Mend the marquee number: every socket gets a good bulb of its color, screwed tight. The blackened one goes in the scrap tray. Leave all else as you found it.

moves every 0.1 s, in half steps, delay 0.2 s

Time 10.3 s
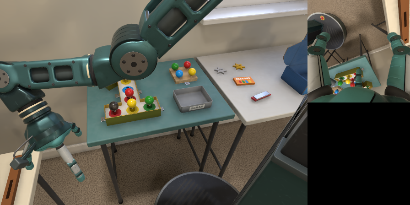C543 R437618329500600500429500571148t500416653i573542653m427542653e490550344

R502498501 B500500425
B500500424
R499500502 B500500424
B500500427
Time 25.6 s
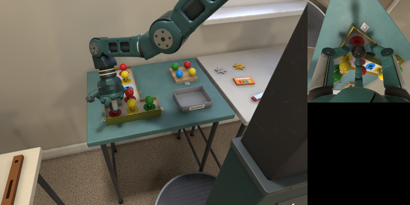C543 R458639396492598516458482589032t500475652i521512652m480512651e510554375

R502500501498396499500
R502500501498398499500
R502498501500398500500
R502500501500396500500
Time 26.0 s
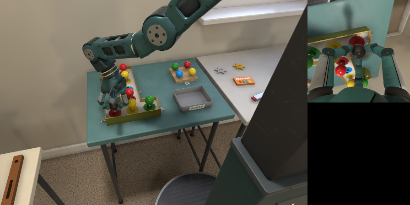C543 R458639396483598506407482533032t500475652i521512652m480512651e506551374

R502500501500396500500
R500500500500396500500
R500500500500396500500
R500500500502396501500
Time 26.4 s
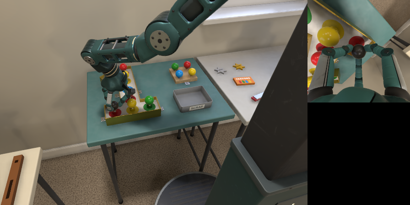C543 R458639396485598491415482450032t500475652i521512652m480512651e510555370

R500500500502396501500
R500500500500396500500
R500500500500396500500t500522489i476485486m524487486
R500500500499396502500
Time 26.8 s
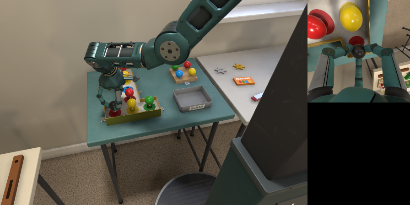C543 R458639396494598484466483408032t500475652i521512652m480512651e514559367

R500500500499400502500
R500500500499414502500
R500500500500434503500
R500500500500462503500
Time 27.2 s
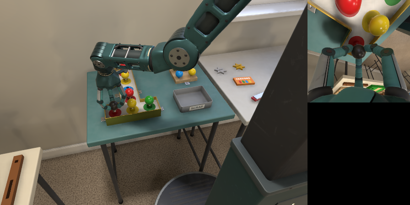C543 R458639396509598485546482413031t500475652i521512652m480512651e521563366

hold
hold
hold
R502498501500500500500t500512495i488492494m513493494
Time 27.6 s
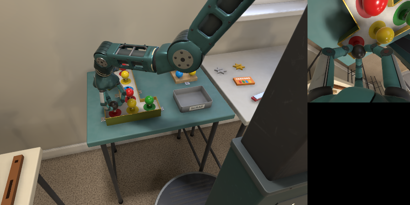C543 R458639396512598487566483427031t500475652i521512652m480512651e522563366

Rt500499500i499500500m501500500
R502498501499502502500i501500500m499500500
R502496501499510502500t500499500i501501500m499501500
R502496501499532502500t500499500i502501500m499501500
R500496500500556500500t500498500i503502500m499501500
